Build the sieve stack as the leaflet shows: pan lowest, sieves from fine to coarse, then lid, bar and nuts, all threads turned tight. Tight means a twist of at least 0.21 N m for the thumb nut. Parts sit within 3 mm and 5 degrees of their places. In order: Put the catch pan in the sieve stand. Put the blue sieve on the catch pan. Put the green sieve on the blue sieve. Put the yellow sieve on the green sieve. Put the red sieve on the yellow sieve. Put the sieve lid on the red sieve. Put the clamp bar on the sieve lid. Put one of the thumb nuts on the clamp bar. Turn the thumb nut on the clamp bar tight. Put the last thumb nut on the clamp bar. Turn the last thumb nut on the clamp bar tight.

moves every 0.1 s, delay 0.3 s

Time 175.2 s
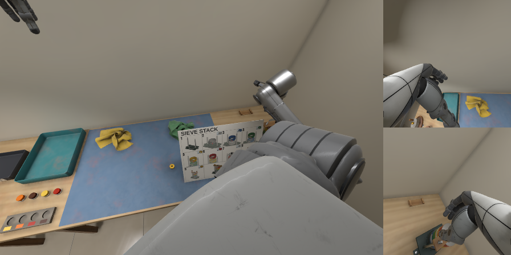C552 R595627391502600499559500581034t514526634i525576635m507576635r488576632e614610296 L402527359500600500569500427104t509510633i525388635m506387635r489387631e387509263 E457552

R446518506500479500500
R448524504500483500500
R448526500500488500500
R448526496500491500500
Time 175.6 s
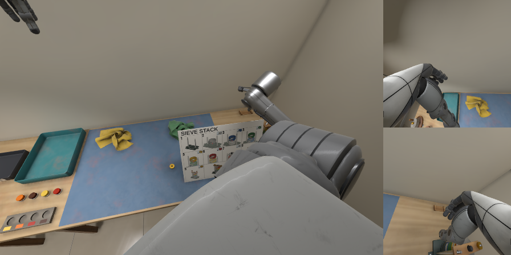C552 R575630394504600499530500595034t514526634i525576635m507576635r488576632e613609300 L402526359500600500569500428104t509510633i525388635m506387635r489387631e387509263 E457552

R446520491500492499500
R446513486500492499500
R446506482500493500500e477513516
R446501480500493500500e476512517
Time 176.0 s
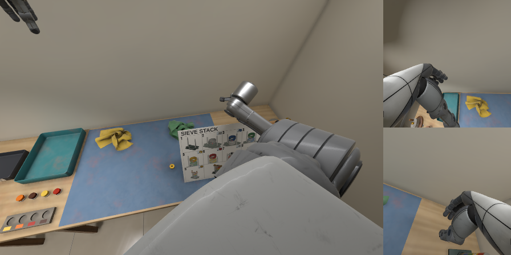C552 R551641393506600499513500599034t514526634i525576635m507576635r488576632e604616306 L402526359500600500569500428104t509510633i525388635m506387635r489387631e387509263 E457552

R446497479500492499500e473511519
R445495478500491499500e469511520
R446494479499490499500
R446493480499489499500
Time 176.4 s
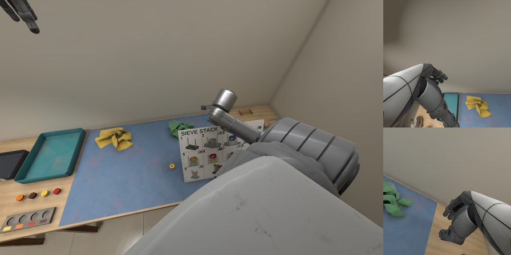C552 R532643387508600500504500600034t514526634i525576635m507576635r488576632e597620311 L402526359500600500569500428104t509510633i525388635m507387635r489387631e388509263 E457552

R446494481499488500500
R445495482500487500500
R444497484500485499500e464504522
R444500485500484499500e464502522
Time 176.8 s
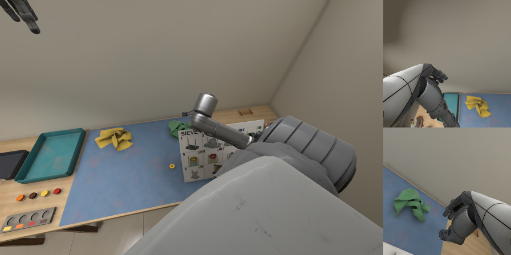C552 R507641378510600501487500599034t514526634i525576635m507576635r488576632e580625321 L402526359500600500569500428104t509510633i525388635m506387635r489387631e388509263 E457552

R446505486500483499500e466502517
R448509484500484499500e468503510
R457515480500489500500e472506502
R467519476500495500500
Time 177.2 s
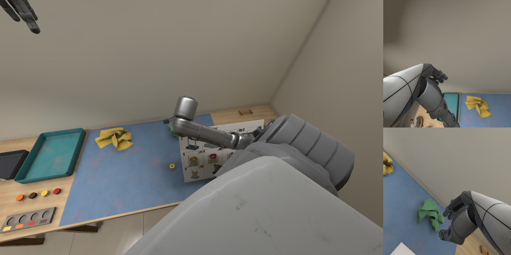C552 R484641372511599504466500594034t514526634i525576635m507576635r488576632e566627329 L402526359500600500569500428104t509510633i525388635m507387635r489387631e388509263 E457552

R479524469500502500500
R488528462500508500500
R497532457500512499500
R502534455500514499500
